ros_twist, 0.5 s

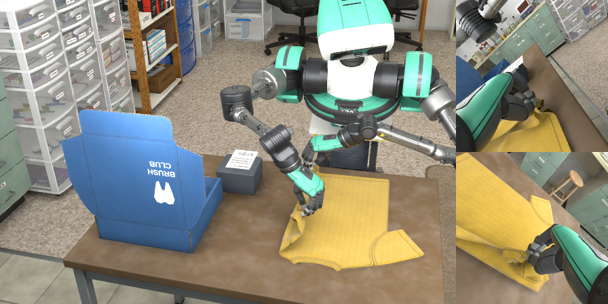R 649 -60 89, -1 -14 -99, -1 99 -14, 0, tips 15 46 121, 21 54 126, 5 52 125, -12 47 122, -28 49 110. L 360 -82 50, 0 -30 -95, 1 95 -30, 0, tips 13 -50 120, 20 -56 126, 3 -57 125, -13 -50 122, -27 -51 109. Base. Camera 1815 121 926, -83 -28 -49, -29 96 -5

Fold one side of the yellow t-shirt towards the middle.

right_twist: {linear: {x: -0.002, y: 0.064, z: -0.053}, angular: {x: -0.31, y: 0.01, z: 0.00}}
right_gripper: {position: 0.000}
right_thumb: {thumb_x: 0.000, thumb_y: 0.000, thumb_z: 0.000}
right_index: {index_x: 0.000, index_y: 0.000, index_z: 0.000}
right_middle: {middle_x: 0.000, middle_y: 0.000, middle_z: 0.000}
right_ring: {ring_x: 0.000, ring_y: 0.000, ring_z: 0.000}
right_little: {little_x: 0.000, little_y: 0.000, little_z: 0.000}
left_twist: {linear: {x: 0.001, y: 0.021, z: -0.016}, angular: {x: -0.35, y: -0.01, z: 0.00}}
left_gripper: {position: 0.000}
left_thumb: {thumb_x: 0.000, thumb_y: 0.000, thumb_z: 0.000}
left_index: {index_x: 0.000, index_y: 0.000, index_z: 0.000}
left_middle: {middle_x: 0.000, middle_y: 0.000, middle_z: 0.000}
left_ring: {ring_x: 0.000, ring_y: 0.000, ring_z: 0.000}
left_little: {little_x: 0.000, little_y: 0.000, little_z: 0.000}
cmd_vel: {linear: {x: 0.000, y: 0.000}, angular: {z: 0.000}}
